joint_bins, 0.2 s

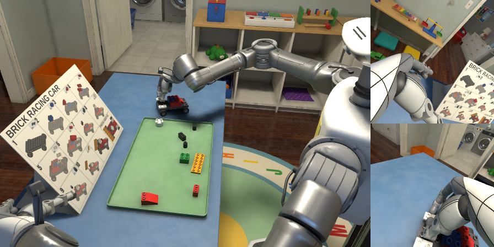R joints 77 46 -77 98 45 -82 123, 778 -142 811, 23 25 -94, 72 -69 -1, 2, tips 17 38 123, 20 63 124, 7 49 68, -11 47 60. L joints 9 62 45 85 -94 84 -126, 537 579 995, 47 -79 -40, -77 -59 26, 104, tips 9 10 133, 25 -112 135, 6 -113 135, -11 -113 131. Torso joints 516. Camera 88 778 1459, 43 -71 -56, -85 -53 2

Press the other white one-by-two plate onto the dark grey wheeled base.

126 127 127 127 126 129 129 0 128 128 128 128 128 128 128 128 128 128 128 128 128 128 128 128 128 128 128 255 128 128 128 128 128 128 128 128 128 128 128 128 128
